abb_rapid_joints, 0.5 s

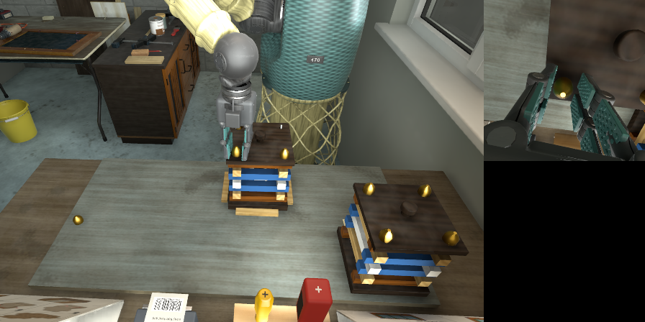R joints 136 39 39 110 -61 -64 -128, 698 -223 1049, 0 0 -100, 7 100 0, 31. Torso joints 642. Base. Camera 1261 -151 1514, -74 -8 -67, -11 99 0
MoveAbsJ [136.1,38.9,38.8,110.0,-60.8,-64.4,-127.7], vmax, fine, tool0;
g_MoveTo 30.5;
Set_torso [642.5];
Set_base [0.0,0.0,0.0];

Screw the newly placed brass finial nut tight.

MoveAbsJ [134.6,40.4,41.2,110.1,-62.5,-66.0,-141.9], vmax, fine, tool0;
g_MoveTo 0.0;
Set_torso [643.3];
